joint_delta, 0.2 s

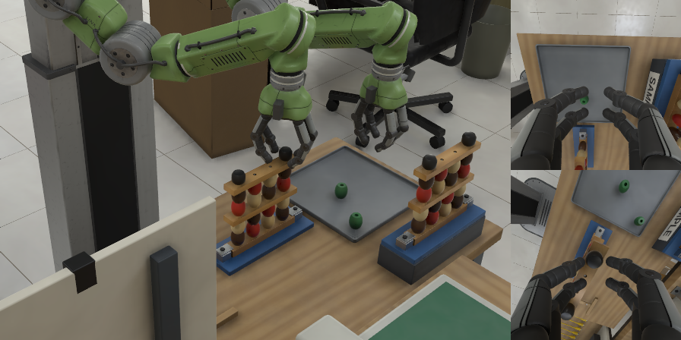R joints -31 14 23 77 119 149 122, 481 46 195, 1 0 -100, 89 47 1, 30, tips 18 -23 146, 18 23 146, -18 23 146, -18 -23 146. L joints 12 9 19 81 53 -138 -139, 509 293 143, 0 0 -100, 100 1 0, 22, tips 19 19 147, 18 -19 146, -18 -19 147, -18 19 146. Torso joints 847. Base. Camera 1361 -853 1019, -60 57 -57, 67 74 3

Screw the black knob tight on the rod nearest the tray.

R499501500499499501501508t500494500i500506500m500507500r500494500 L500500500500500500500499t500499500i500501500m500500500r500499500 B500500500
